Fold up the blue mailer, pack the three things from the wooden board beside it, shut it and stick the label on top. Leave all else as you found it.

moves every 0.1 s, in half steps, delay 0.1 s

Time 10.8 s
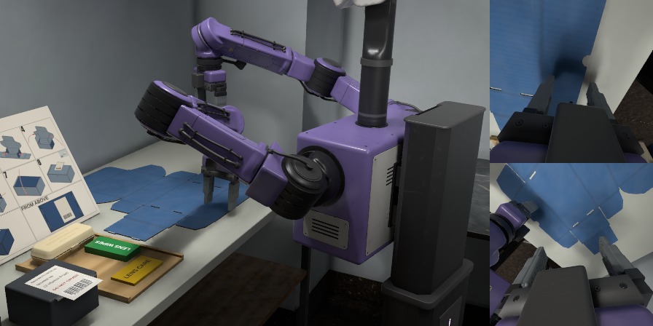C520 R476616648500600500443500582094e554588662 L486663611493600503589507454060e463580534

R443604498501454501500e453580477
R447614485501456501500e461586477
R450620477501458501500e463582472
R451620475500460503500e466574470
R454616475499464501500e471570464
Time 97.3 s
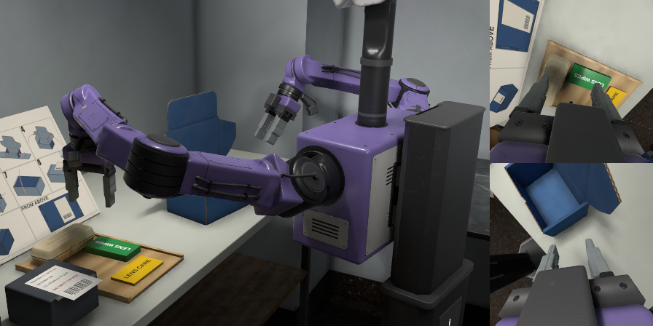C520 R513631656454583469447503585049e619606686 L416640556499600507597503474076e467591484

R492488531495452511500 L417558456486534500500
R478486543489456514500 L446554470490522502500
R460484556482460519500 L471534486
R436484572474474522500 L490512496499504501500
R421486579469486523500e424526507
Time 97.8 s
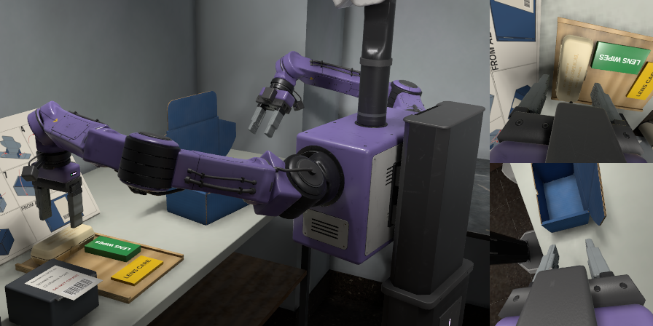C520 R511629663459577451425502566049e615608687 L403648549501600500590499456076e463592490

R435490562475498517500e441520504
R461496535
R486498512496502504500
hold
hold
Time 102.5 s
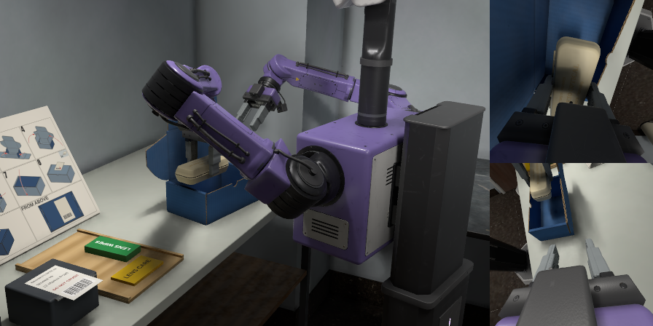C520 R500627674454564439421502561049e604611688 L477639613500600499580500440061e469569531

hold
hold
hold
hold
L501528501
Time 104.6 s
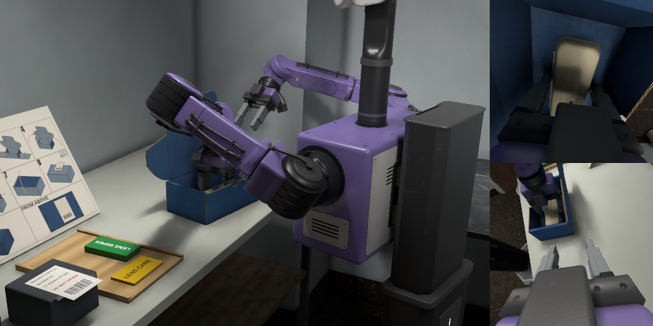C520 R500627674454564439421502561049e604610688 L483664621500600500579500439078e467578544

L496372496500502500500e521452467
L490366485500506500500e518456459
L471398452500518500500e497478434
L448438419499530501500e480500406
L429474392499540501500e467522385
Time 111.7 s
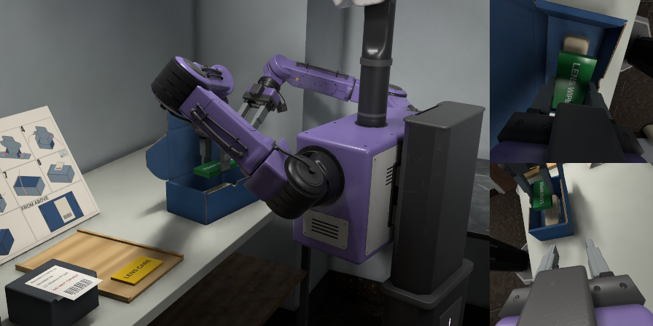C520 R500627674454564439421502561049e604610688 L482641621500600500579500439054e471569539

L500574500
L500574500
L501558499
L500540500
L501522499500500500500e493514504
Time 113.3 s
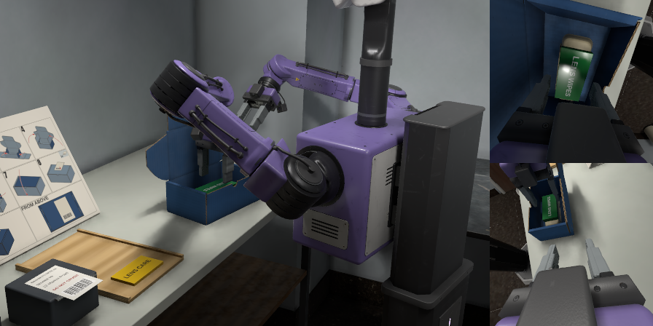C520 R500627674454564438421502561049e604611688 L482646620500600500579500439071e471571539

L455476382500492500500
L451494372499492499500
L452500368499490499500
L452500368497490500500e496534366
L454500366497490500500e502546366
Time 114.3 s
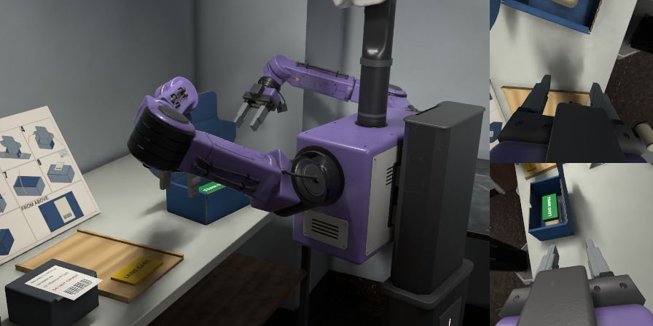C520 R500627674454564439421502561049e604611688 L463639571500600501586501448071e469583487

L452504368497490500500e528648410
L451504367497492500500e535646429
L451508367497492500500e546630441
L454524375497492500500
L458548385496490501500
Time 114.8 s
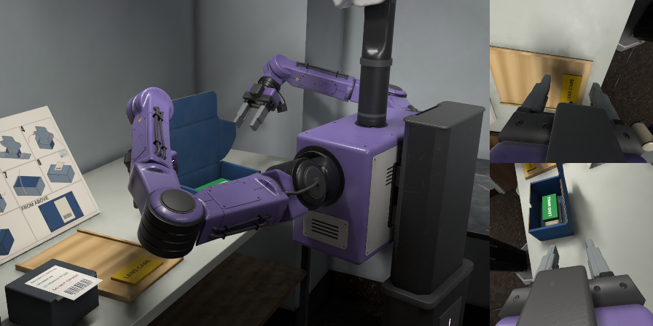C520 R500627674454564439421502561049e604611688 L454639545500600502589501454071e475612468

L470580416e562578465
L481602448
L492586476
L497550492
hold
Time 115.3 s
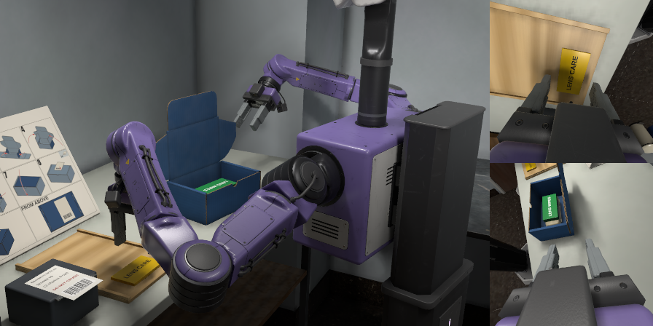C520 R500627674454564439421502561049e604610688 L448652529500600501590500457071e487630461

hold
hold
L500520500
L501540501499500499500
L503554500
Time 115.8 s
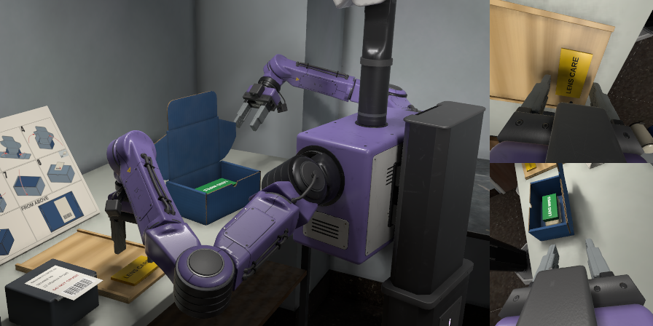C520 R500627674454564439421502561049e604610688 L448657528500600500590500457071e488631461

L501552499
L500536500
hold
hold
hold
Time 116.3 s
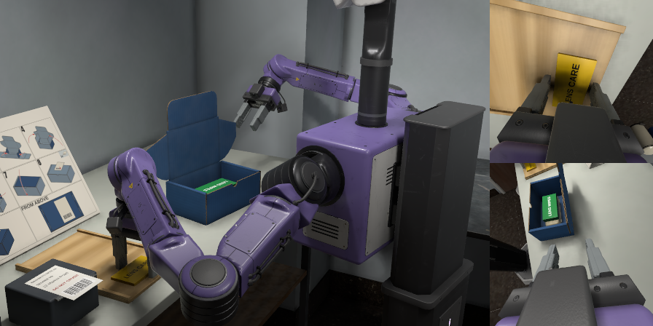C520 R500627674454564439421502561049e604610688 L448665529500600500590499457071e490635461

hold
L501500499500500500460
L500500500500500500460
L500500500500500500460
L500500500500500500490
L500474500500500500490
L500430500500500500490
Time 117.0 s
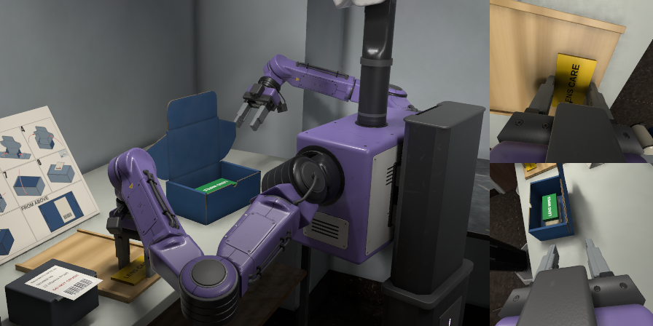C520 R500627674454564439421502561049e604610688 L448665529500600500590499457057e490635461

L503390506
L509372520500502500500
L521388551500504500500
L533424587500506500500
L542462615500508500500
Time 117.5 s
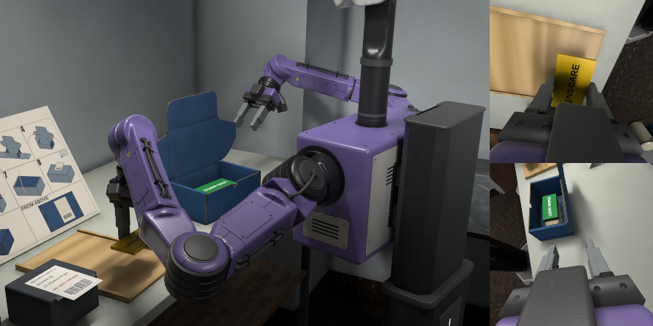C520 R500627674454564439421502561049e604610688 L449646531500600500590500457057e484623462

L546486631500510500500
L549496636501510499500
L551500638503510500500
L551500638503510500500
L551502638503510500500
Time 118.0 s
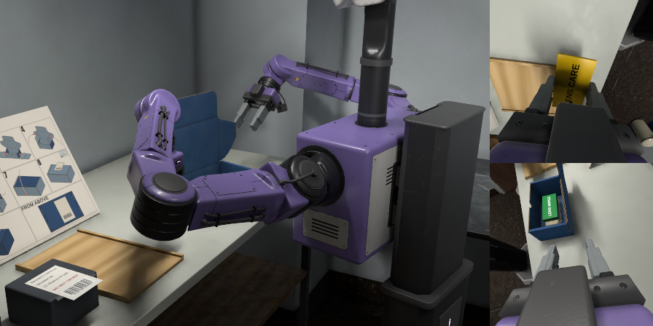C520 R500627674454564439421502561049e604610688 L457642553500600498588499452057e470602475

L552502639504510499500
L552502639504508499500
L552500639503508500500e477442633
L551500638503510500500e484456637
L552500636503510500500e493468640
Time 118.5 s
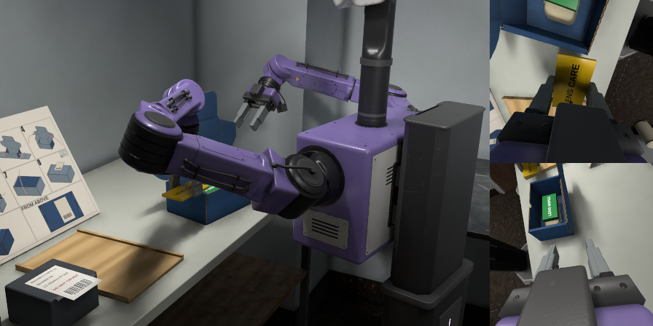C520 R500627674454564439421502561049e604610688 L469642584500600498584499446057e462584501

L551502638503510500500e503474639
L552502639503510500500e511482638
L552500639503510500500e521488640
L543500614e522496613
L527500573
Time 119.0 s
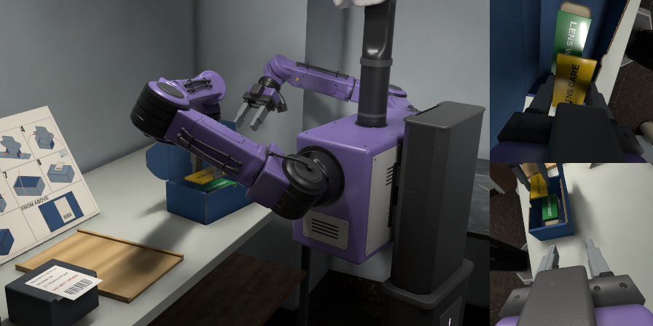C520 R500627674454564439421502561049e604611688 L479642612500600498580499440057e463579530

L510500532504502501500
L503500508
hold
hold
L500532500
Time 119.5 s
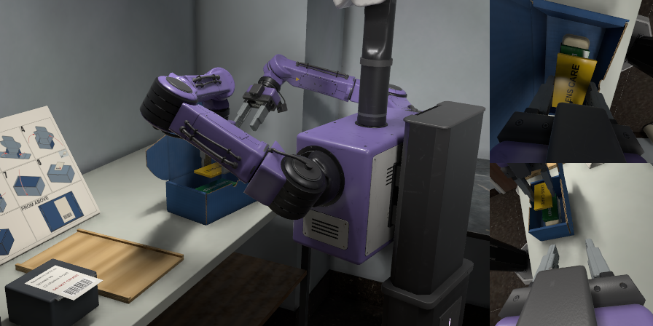C520 R500627674454564439421502561049e604611688 L483642621500600500579500439057e465579539

L500562500
L499572499
L499556499
L499530499
hold
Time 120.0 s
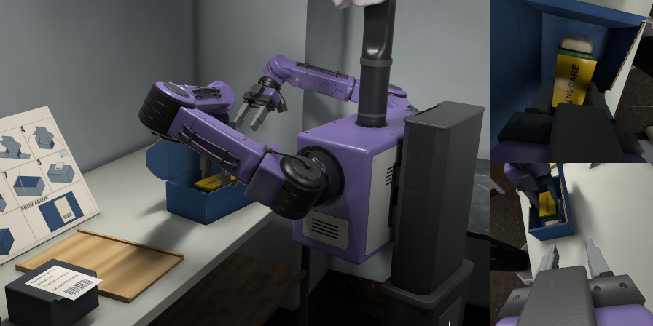C520 R500627674454564439421502561049e604611688 L483652621500600500579500438057e464582540

hold
L500502500
hold
hold
L500502500500500500517
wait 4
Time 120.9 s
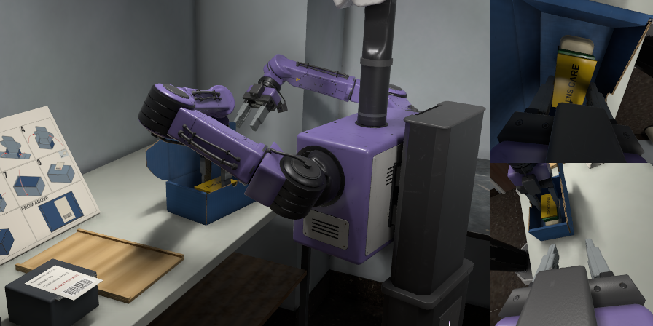C520 R500627674454564439421502561049e604611688 L483653621500600500579500438057e464583540

hold
L499474499e500496494
L500432497501500499500e507478487
R491500489 L487404482507500496500e502474455
R477500466 L468408452517500488500e486490408
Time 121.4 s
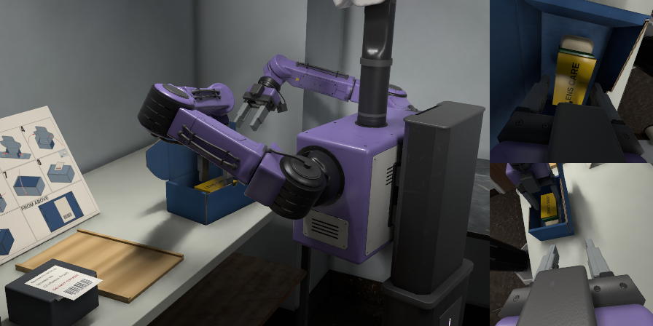C520 R500627674454564439421502561049e604610688 L483652621500600500579500438074e464582540

R462500447 L446432423525500480500e471520363
R452498434 L430454402532500475500e467550335
R448500433 L423468395535500472500
R451500433 L423474392535500472500
R452500434 L425476394535500472500
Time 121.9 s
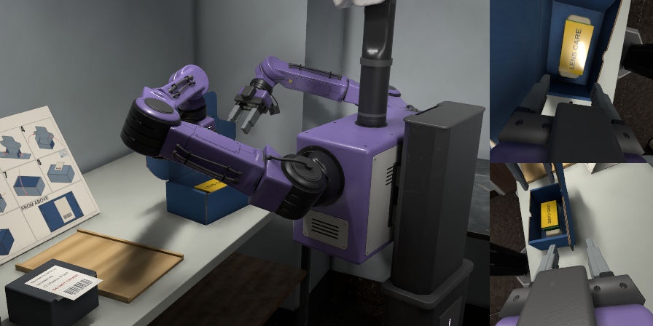C520 R493627664455565439421502561049e599610688 L472636607512598517579501439074e459586514

R454498436e456500494 L425476394535500472500
R452498434 L422478402536500471500
R451498433501502501500 L419478419538500470500
R459500447 L417480451536500468500
R474500467 L413480486536500468500
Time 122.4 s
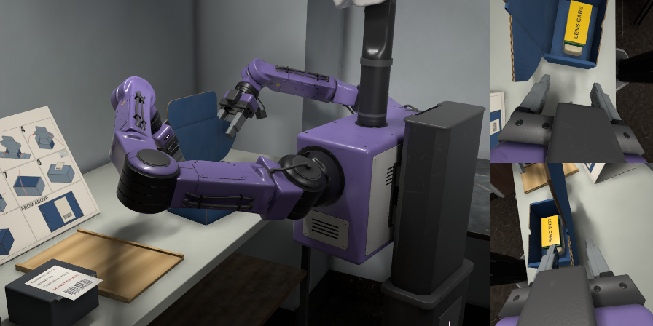C520 R483627651455565439421502561049e590609686 L457631587531586541579500439074e463600486

L408484523533500471500
L399486553529500475500
L392492574521500481500e456494597
L390496585
L420502592
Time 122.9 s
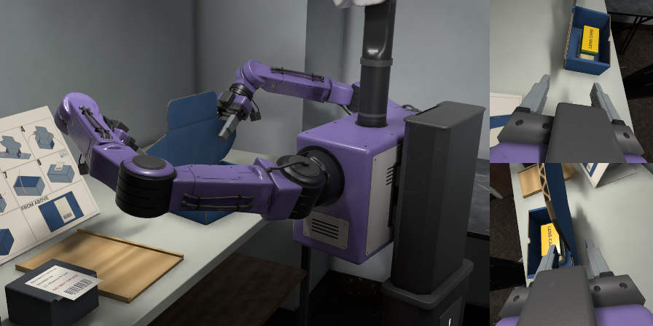C520 R479627647454565439421502562049e587609686 L437627590547567558579498438074e460602491

L469502595503498500500
L507502582
L518500551
L512500522
hold
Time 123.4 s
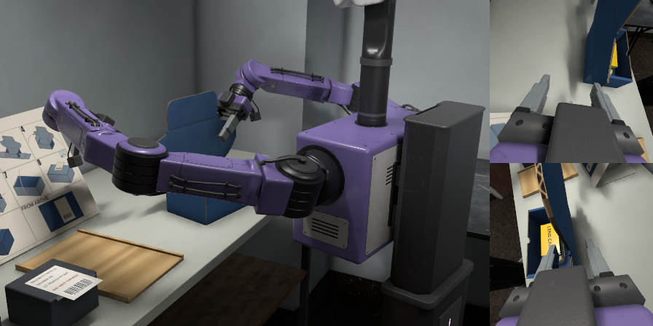C520 R479627647454565439421502562049e587609686 L429627607548564559579498438074e455600509

hold
hold
hold
hold
R501500501
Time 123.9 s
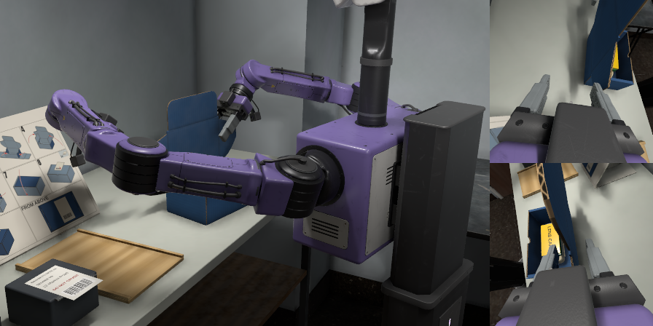C520 R479627647454565439421502562049e587609686 L430627608548564560579498439074e455600509

hold
hold
R504500501499500501460
R507498501499500501460
R507498501499500501460
L503498500
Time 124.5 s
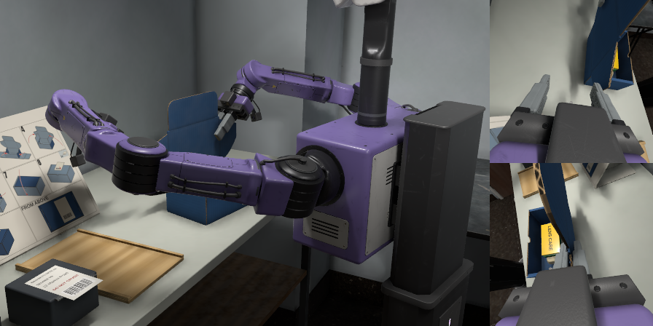C520 R480627647453564439421502562009e588609686 L430627608548564560579498439074e455600509

L520498497
L539498491
L556498485
L562496482
L563498486
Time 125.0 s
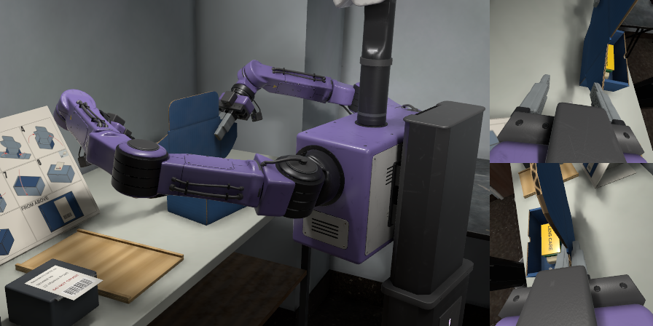C520 R480627647453564439421501562006e588609686 L436627607548564560579499439074e456600505

L564498495500502500500
L564500506
L563500519
L557500533
L552498544e495498520
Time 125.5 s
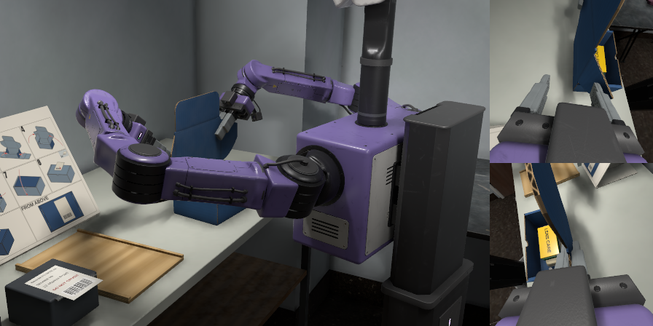C520 R481627647454564438421501561007e588609686 L447627606548565559579499438074e458600498

L546500553e492498528
L541500553
L529500539
hold
hold
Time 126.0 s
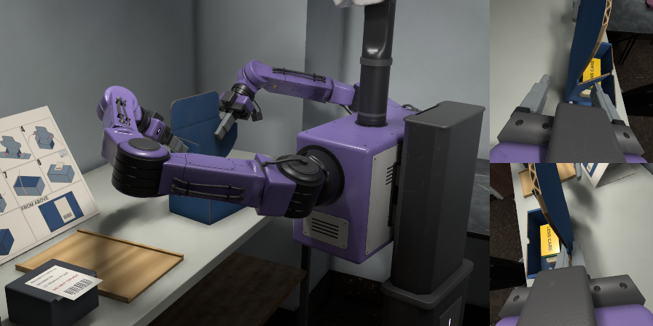C520 R480627648453564439421502562006e588609686 L457627616548565559578498438074e457599503

hold
hold
hold
L499500501500498500460
L500500500500498500460
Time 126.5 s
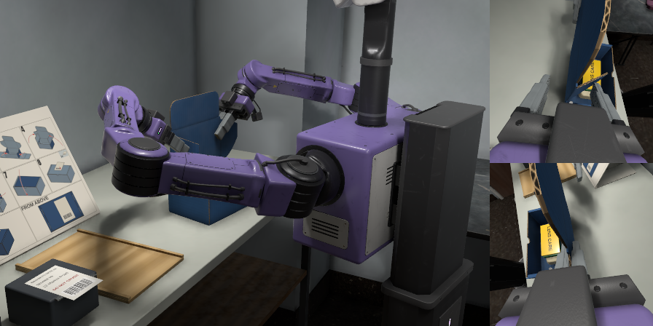C520 R480627647453564439421501562006e588609686 L457627616548564559578498438074e457599504

L500500500500500500460
L500500500500500500466
hold
hold
hold
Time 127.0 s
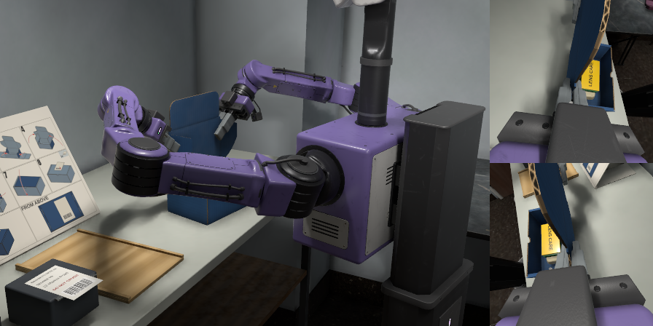C520 R480627647453564439421501562006e588609686 L457627616549564559578498438007e457599504

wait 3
R500500500499500499540
R500500500499500499540
R500500500499500499540
R500500500500500500523
hold
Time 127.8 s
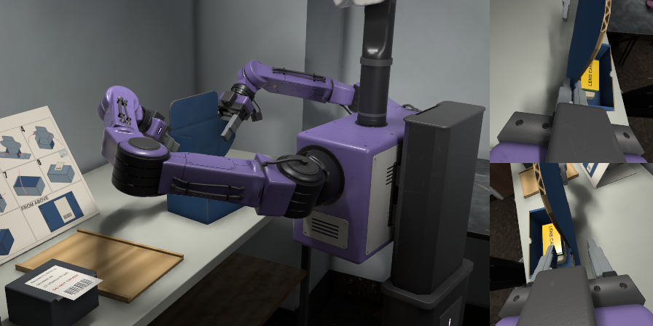C520 R480627647453564439421502562055e588609686 L457627616548564559579498438007e457599504

hold
R516500521
R542500557e541510509
R567500592e564514512
R583500613
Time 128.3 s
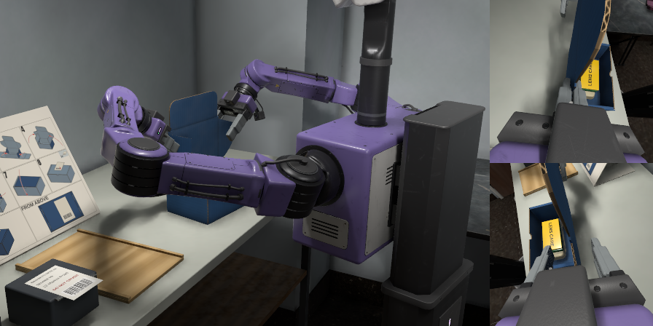C520 R484627652453564439421501562068e590609686 L457627616548564560579498438007e457599504

R576502620
R555500622
R510500607
R458502587
R429504545e415498487
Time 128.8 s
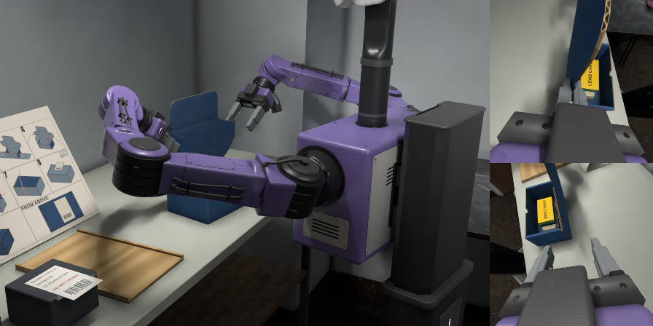C520 R495627674453564439421501562068e601610688 L457627616548564559579498438007e457599504

R431504494e430500489
R460500455e472506495
R493498438e509500503
R517496433e533502506
R528498430
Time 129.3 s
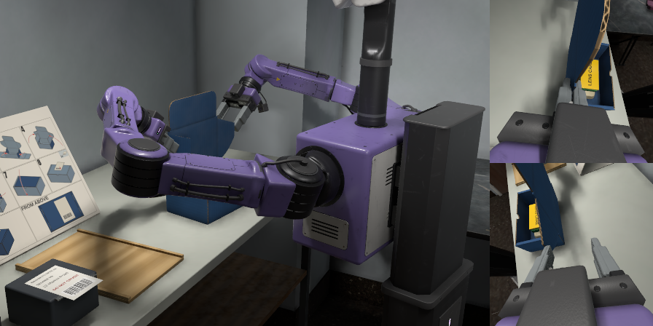C520 R486627674454564439421501561068e590610686 L456627616548564560579498438007e457599504

R524500423
R516498421
R500500422499502499500
R480500425
R465500430
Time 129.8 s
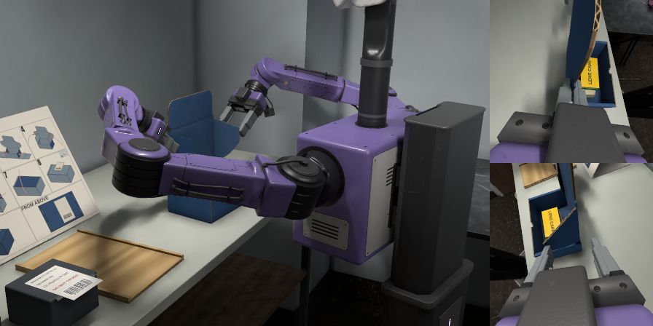C520 R489627659454564439421502561068e597610687 L456627616547565560579499439007e457599503

R452500434e452500492
R458500448
R474500467
hold
hold
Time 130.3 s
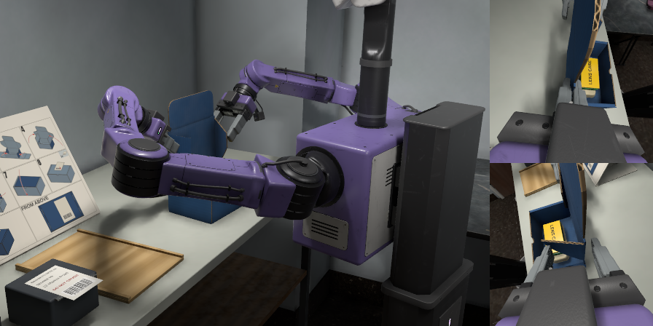C520 R482627648454564439421502562068e590609686 L457627616548564560579498438007e457599504

hold
hold
R500500500500500500460
R500500500500500500460
R500500500500500500460
R499500499500500500471
